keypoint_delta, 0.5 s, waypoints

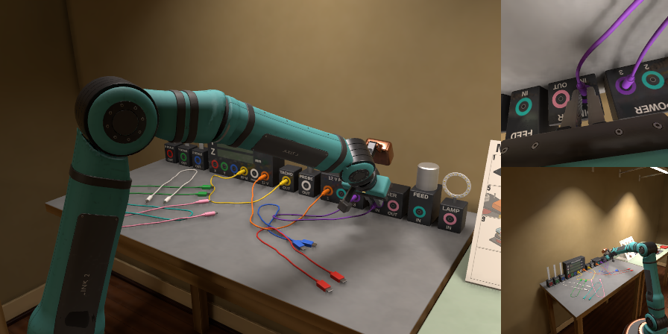R 319 515 1139, 42 71 56, -80 0 60, 10. Camera 561, -1 34 94, 100 3 0

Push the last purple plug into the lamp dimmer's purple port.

R505500505491500506507500493
